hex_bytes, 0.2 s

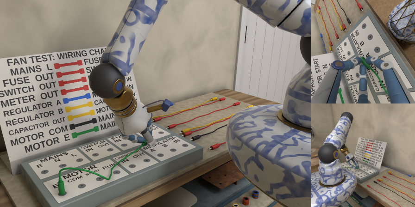R -25 364 744, 30 78 55, -36 62 -70, 13, tips 0 -14 147, 13 8 148, -13 7 147. Base. Camera 461, 0 34 94, 100 0 0

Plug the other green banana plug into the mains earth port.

8219506D77AB5F75F6EEB800800800800800800800800800800800800
